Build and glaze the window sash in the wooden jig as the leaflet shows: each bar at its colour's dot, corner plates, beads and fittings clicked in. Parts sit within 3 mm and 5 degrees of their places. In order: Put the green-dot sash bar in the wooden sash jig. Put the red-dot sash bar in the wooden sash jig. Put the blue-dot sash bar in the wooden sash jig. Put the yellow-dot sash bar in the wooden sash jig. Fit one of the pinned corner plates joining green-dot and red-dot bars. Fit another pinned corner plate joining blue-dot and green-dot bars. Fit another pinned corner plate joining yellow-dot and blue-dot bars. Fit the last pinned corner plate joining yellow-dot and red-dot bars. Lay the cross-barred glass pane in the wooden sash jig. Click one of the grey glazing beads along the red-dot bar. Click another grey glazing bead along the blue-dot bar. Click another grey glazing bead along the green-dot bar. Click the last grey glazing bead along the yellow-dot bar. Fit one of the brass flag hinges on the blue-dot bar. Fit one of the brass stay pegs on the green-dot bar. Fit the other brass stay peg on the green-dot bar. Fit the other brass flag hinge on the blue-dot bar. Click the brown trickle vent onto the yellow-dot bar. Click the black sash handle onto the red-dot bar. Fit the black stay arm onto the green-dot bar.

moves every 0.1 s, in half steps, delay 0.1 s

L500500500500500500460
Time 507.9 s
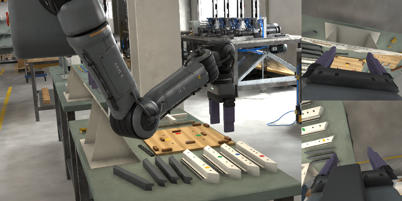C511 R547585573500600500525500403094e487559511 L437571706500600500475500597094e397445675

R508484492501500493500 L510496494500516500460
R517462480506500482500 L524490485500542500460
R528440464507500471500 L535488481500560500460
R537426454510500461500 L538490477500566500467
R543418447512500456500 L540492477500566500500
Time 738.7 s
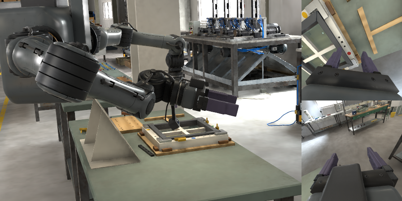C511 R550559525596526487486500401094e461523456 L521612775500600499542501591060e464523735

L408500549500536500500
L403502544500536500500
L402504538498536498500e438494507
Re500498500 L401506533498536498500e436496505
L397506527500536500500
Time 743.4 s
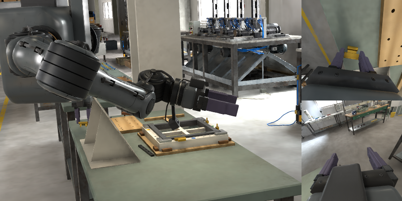C511 R550559525596526486486500401094e462522456 L409628787500600497599500488045e401514729

hold
hold
hold
hold
L527492503498512498500
L557484507496522499500e529494514
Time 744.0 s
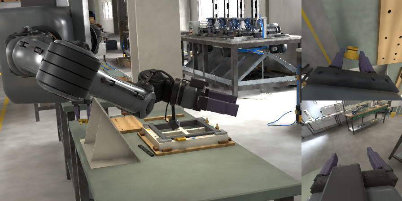C511 R550559525596526486486500401094e462522456 L409626787500600496599500487045e400511729

L586482509495532497500
L599482506495538495500
L604484501493542495500
L606486499493544493500
L605490497493544493500
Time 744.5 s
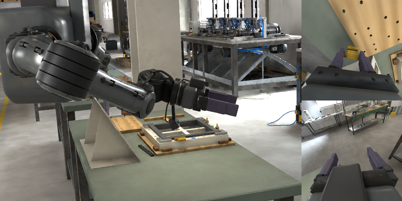C511 R550559525596526486486500401094e462523456 L435621788501600490589494454045e413509734

L605490493493544493500e560506516
L605490487494546491500
L605492483494546489500
L601492477494546489500
L603492473494548489500
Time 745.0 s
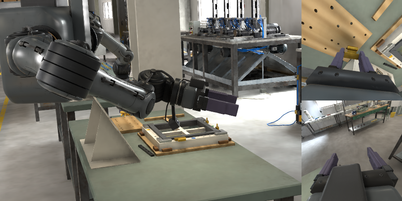C511 R550559525596526486486500401094e462522456 L466618784504598482556483419045e433509738

L601494467493548487500
L600494461493548487500
L597494458493548485500
L594494452495550485500
L591496447495550485500
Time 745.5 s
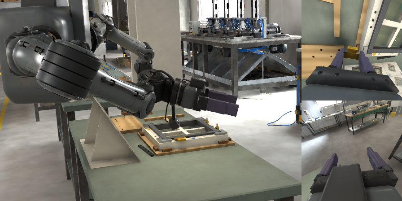C511 R550559525596526486486500401094e462522456 L491617774506597475516474405045e444512738

L590496441494548483500
L587496435494548481500
L582496432494548481500
L579498427494546481500
L576498423496546480500
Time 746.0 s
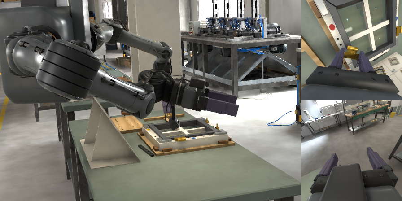C511 R550559525596526486486500401094e462522456 L515616756509594466467471410045e454518738

L571498420496546480500
L567500417496544480500
L564500415498542478500
L559502410498540478500
L557502409496540478500
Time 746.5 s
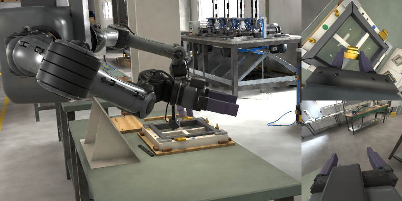C511 R550559525596526486486500401094e462522456 L533616733511591460428479434045e461524736

L554504405496540480500
L550506406498538480500e529514490
L544506407498536478500
L538508417498532480500
L528514429499526484500
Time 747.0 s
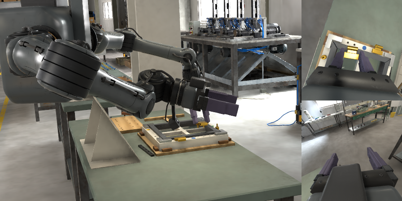C511 R550559525596526486486500401094e462522456 L547618708512587453407494465045e468529734

L517518456498514490500
L507520484499506496500
L500514498
hold
hold
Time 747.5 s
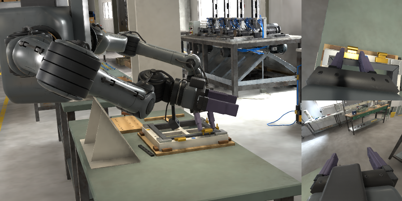C511 R550559525596526486486500401094e462522456 L550622699513586451403500475045e472532732

hold
L500502502
L500506502
L500510502
L500510502500498500500
L500510502
L500510500
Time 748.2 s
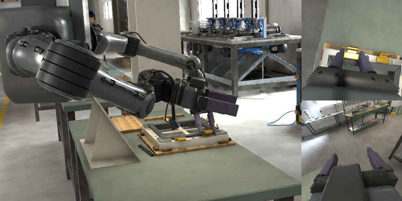C511 R550559525596526486486500401094e462522456 L550624700513586451403500474045e472533731

L498510500
L498512500
L498512500
L496510501
L496510501
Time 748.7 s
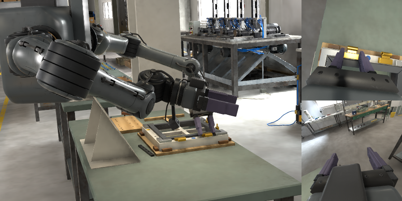C511 R550559525596526486486500401094e462522456 L550627700513586451403500474045e472534731

L494512501
L492516500
L490520500
L487526498
L485528499
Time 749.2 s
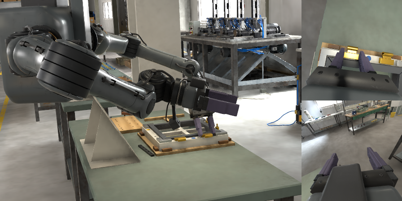C511 R550559525596526486486500401094e462522456 L550628700514586451404500474045e472534731

L484534499
L482538500
L495502497500500500500
L496504499502500502500
hold
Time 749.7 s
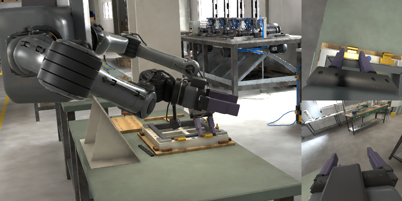C511 R550559525596526486486500401094e462522456 L550628700514586450403501474045e472534731

hold
hold
hold
L498500500500500500500
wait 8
L500500500500500500510
L500500500500500500505
hold
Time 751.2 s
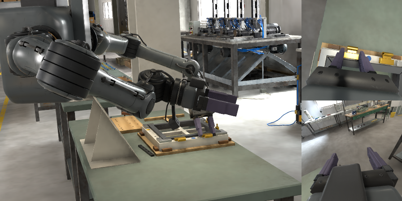C511 R550559525596526486486500401094e462522456 L550628700514585450403501474045e472534731

hold
hold
hold
L498492502502500502500
L495472505505498505500
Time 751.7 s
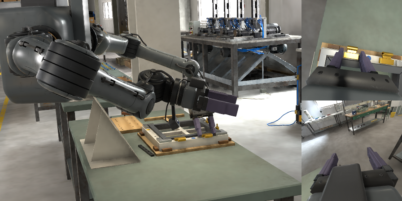C511 R550559525596526486486500401094e462522456 L550627700514586450403500474050e472534731

L489460518506488509500
L472472551510470520500
L457490578515454532484
L453496589517448533500
L453500589519448531500
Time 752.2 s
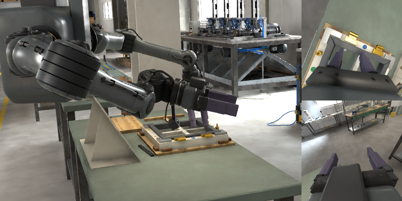C511 R550559525596526487486500401094e462522456 L541621715508593464418486445050e467529734

L453502587520446529500
L453502587522444526500
L453502587523444524500
L453502589525444521500
L453502589526444519500
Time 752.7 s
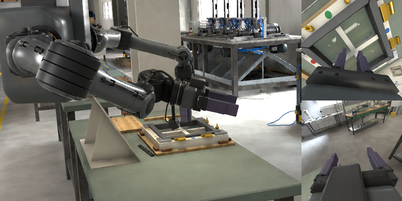C511 R550559525596526487486500401094e462522456 L528621740498599486462487408034e463526735

L453504587526444515500
L453504587527444513500
L453502589531442510500
L453502589532442506500
L453504587531444504500
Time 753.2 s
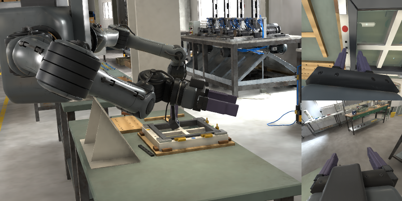C511 R550559525596526486486500401094e462522456 L516622764489599509517511402034e460524736

L453504587531444502500
L453504589533444499500
L455502589534446497500
L453502587536448495500
L454504587537448490500
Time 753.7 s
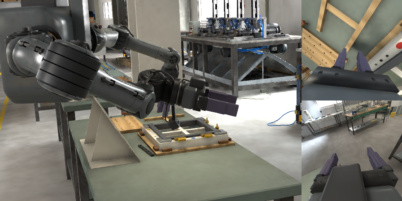C511 R550559525596526486486500401094e462522456 L504623786481594529559535427034e460525736

L454504587538450488500
L458504582536454487500
L463504571532460487500
L472502553525470491500
L482500532515482493500
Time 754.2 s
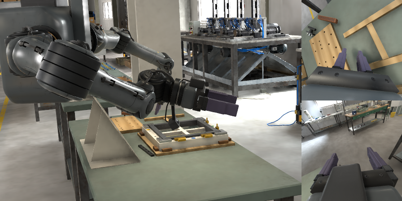C511 R550559525596526486486500401094e462522456 L492624809473583549587543475034e461529736

L495500513507494496500
hold
L502502498500500500500
hold
R500502500 L500500500
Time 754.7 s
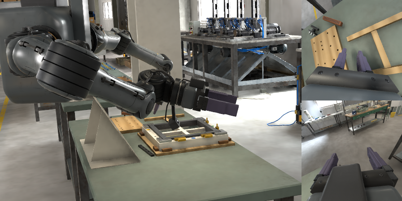C511 R550559525596526486486500401094e462522456 L491624811473582550589542479034e461529736

R500506500e500506500
R500510500e498514498 L500498500
R500516500e498520498 Le495504503
R500522500e498524500 Le493508504
R500528500e500528500 Le489512504
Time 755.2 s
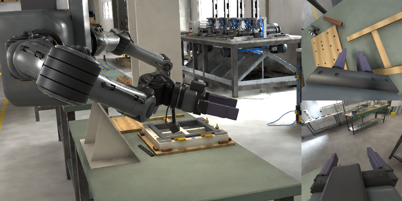C511 R550562525596526486486500401094e462525456 L491624811473582550589542479034e461529736

R500532500e500534500 Le487516505
R500536500e500538500 Le487518505
R500540500e500538500 Le486520503
R500540500e500540500 Le486524503
R500540500e500540500 Le486524503
